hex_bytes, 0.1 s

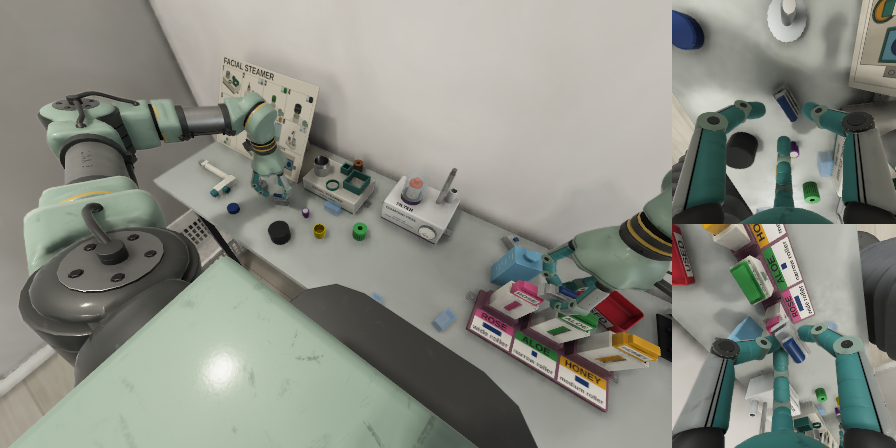R 386 411 159, -2 100 -2, -100 -2 0, 16, tips 0 -13 142, 25 11 147, -8 0 139. L -178 535 516, 0 100 0, 20 0 98, 48, tips 0 32 147, 28 -16 146, -27 -16 147. Base. Camera 601, 0 81 59, 100 0 0

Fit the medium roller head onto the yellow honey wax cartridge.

8886F18007FB806826FDF8008008007EE82B8037FB7CA7F4800800800800800800A8C800800800800800800800800800800800800
